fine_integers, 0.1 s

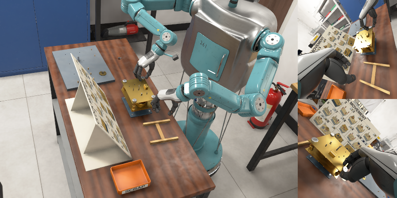R 432 -136 970, 5 -2 -100, 96 -27 5, 20, tips 16 29 124, 25 65 126, 6 64 125. L 559 124 1031, -1 0 -100, -42 91 0, 33, tips 16 -23 124, 21 -71 126, 4 -71 126. Base. Camera 1267 646 1892, -55 -48 -68, -73 67 12
43155,-13608,97016,24756,18671,441,2040,1594,2920,12406,2454,6526,12584,609,6392,12496,55874,12353,103063,6696,-30639,4,3334,1558,-2273,12444,2086,-7102,12568,422,-7111,12551,0,0,0

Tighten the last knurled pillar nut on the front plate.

43109,-13718,97016,21946,21965,525,2099,1510,2854,12368,2452,6543,12583,606,6375,12492,55860,12321,103077,6696,-30641,0,3386,1540,-2186,12458,2094,-7111,12586,423,-7129,12557,-2,0,0
